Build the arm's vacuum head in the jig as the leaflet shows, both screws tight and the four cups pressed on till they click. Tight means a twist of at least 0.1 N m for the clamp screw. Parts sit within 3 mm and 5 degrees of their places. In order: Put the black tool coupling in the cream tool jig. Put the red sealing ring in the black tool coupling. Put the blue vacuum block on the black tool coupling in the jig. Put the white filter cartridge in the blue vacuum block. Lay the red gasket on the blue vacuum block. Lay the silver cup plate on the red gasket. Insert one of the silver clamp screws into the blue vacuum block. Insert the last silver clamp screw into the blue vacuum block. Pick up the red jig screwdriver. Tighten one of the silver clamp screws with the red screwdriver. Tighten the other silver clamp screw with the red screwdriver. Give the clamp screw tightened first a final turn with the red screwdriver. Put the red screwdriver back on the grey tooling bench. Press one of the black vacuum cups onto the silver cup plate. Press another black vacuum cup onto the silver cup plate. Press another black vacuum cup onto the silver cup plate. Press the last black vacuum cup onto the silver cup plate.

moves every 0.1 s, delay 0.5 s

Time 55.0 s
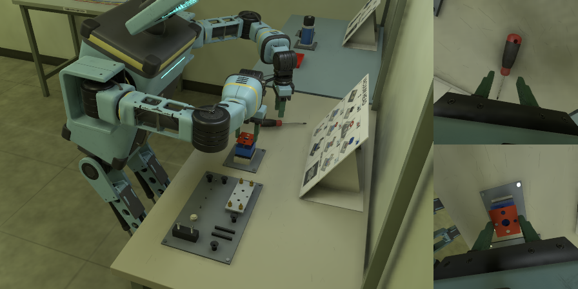C535 R530694534500600500594500466054e501638462 L565700591500600500490501600048e536636661

R500506500500499499500
R500511500
R500512500499499499500
R500508500
hold
R500508499
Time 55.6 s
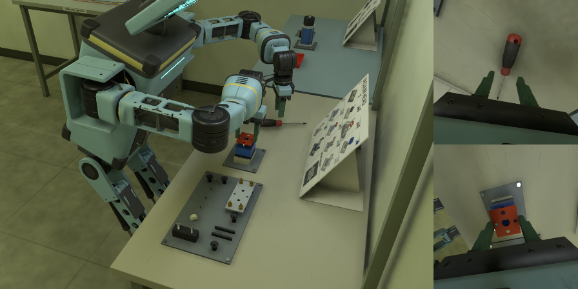C535 R530694534500600500594500466054e501638462 L565700591501600499490501600048e536636661

hold
hold
hold
hold
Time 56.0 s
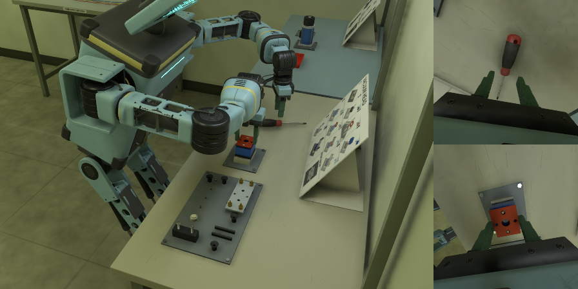C535 R530697535501600499594499467054e501639462 L565700591501600499490501599048e536636661

hold
R500500500500500500514
R500500500500500500513
hold
